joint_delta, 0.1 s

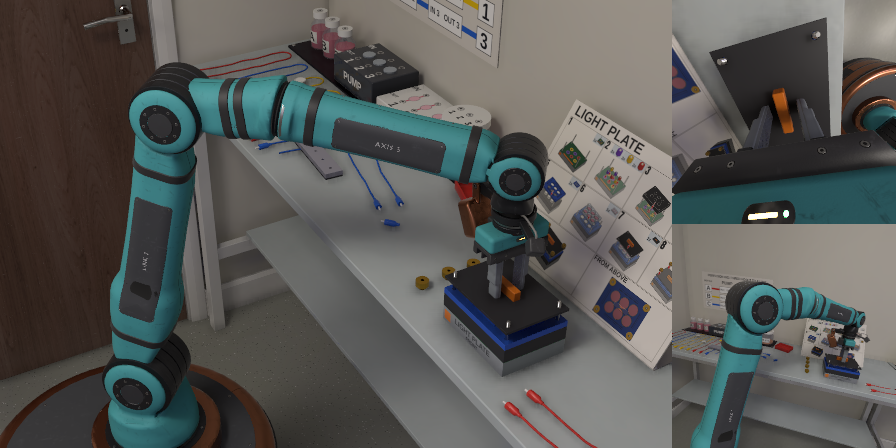R joints 36 7 92 0 81 -132, 606 -393 108, 0 0 -100, -99 -10 0, 36. Base. Camera -118 -1504 1110, 30 77 -56, 93 -37 -2

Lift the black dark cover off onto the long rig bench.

R500500499500501500464 B500500500
